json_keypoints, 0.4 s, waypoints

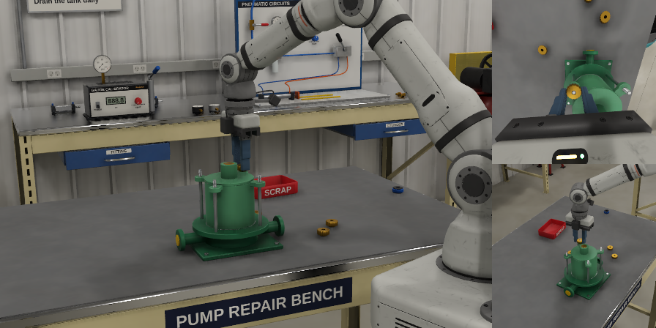R 662 57 174, 0 0 -100, -97 24 0, 28. Camera -557 1069 544, 74 -63 -23, -65 -76 -2
{"arm": {"points": [662.3, 57.9, 293.5, 685.4, 51.6, 173.5, 638.6, 63.1, 173.6]}}

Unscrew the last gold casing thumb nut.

{"arm": {"points": [661.1, 57.6, 294.3, 676.1, 69.3, 174.3, 646.8, 44.8, 174.4]}}
